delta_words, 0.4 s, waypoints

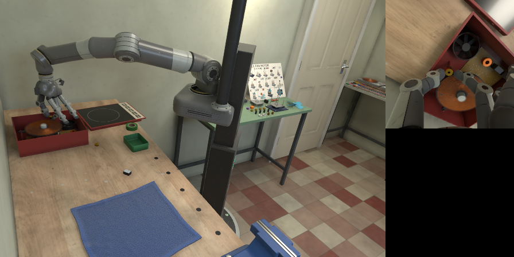R -611 649 1252, 0 100 0, 93 0 -38, 20, tips 0 -23 176, 30 126 155, 0 20 178, -30 123 158. Base. Camera 1615, 5 46 89, 99 -12 0

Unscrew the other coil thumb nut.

R away 3 tipaway 0 close 1t500502500m500500500r500503497
